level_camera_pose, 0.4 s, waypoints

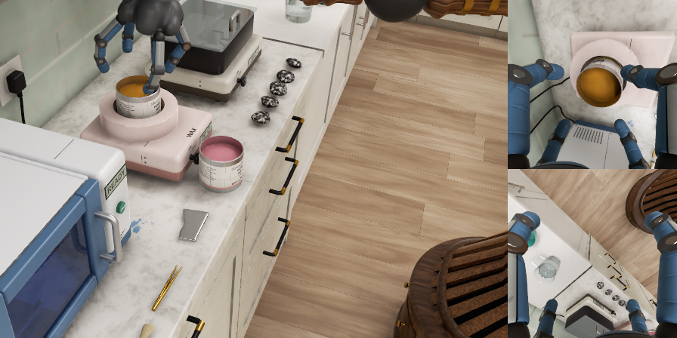R 468 480 1757, 0 100 0, -32 0 -95, 195, tips 0 -110 179, 109 0 179, 0 109 179, -109 0 179. L -203 648 1135, -27 96 5, 87 22 45, 120, tips 0 70 179, 70 0 179, 0 -70 179, -70 0 179. Camera 1711, 4 63 78, 100 -6 0
R617620689500600500468500405195t500500500i500500500m500500500r500500500 L449662534473596505587522545120t500500500i500500500m500500500r500500500

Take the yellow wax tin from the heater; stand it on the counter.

L449666534473596505587522545110t500495500i495500500m500505500r505500500
